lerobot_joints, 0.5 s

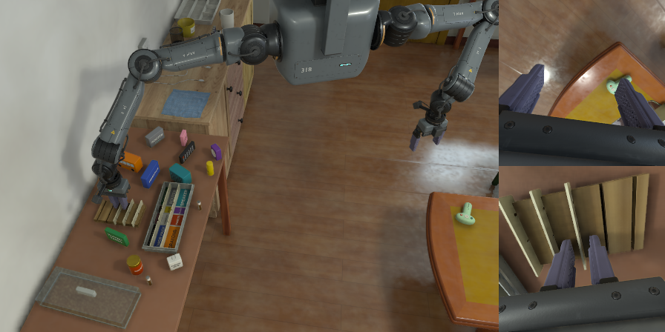R joints 11 91 -58 64 -46 20 -88, 214 -767 708, 0 0 -100, -35 -94 0, 22. L joints 66 97 -109 136 -56 -27 129, 187 398 746, 0 0 -100, -14 99 0, 94. Torso joints 580. Base. Camera 1256 -470 1974, -66 11 -74, 19 98 -2
{"right_j1.pos": 10.7, "right_j2.pos": 90.9, "right_j3.pos": -58.2, "right_j4.pos": 63.7, "right_j5.pos": -45.7, "right_j6.pos": 19.9, "right_j7.pos": -88.1, "right_grip.pos": 24, "left_j1.pos": 66.3, "left_j2.pos": 97.1, "left_j3.pos": -108.5, "left_j4.pos": 136.5, "left_j5.pos": -56.1, "left_j6.pos": -26.7, "left_j7.pos": 128.8, "left_grip.pos": 100, "t1.pos": 580.3, "forward.pos": 0.0, "left.pos": 0.0, "turn_left.pos": 0.0}

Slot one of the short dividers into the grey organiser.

{"right_j1.pos": 10.7, "right_j2.pos": 91.1, "right_j3.pos": -58.2, "right_j4.pos": 64.0, "right_j5.pos": -45.6, "right_j6.pos": 19.8, "right_j7.pos": -87.9, "right_grip.pos": 0, "left_j1.pos": 66.3, "left_j2.pos": 97.1, "left_j3.pos": -108.5, "left_j4.pos": 136.5, "left_j5.pos": -56.1, "left_j6.pos": -26.7, "left_j7.pos": 128.8, "left_grip.pos": 100, "t1.pos": 580.3, "forward.pos": 0.0, "left.pos": 0.0, "turn_left.pos": 0.0}
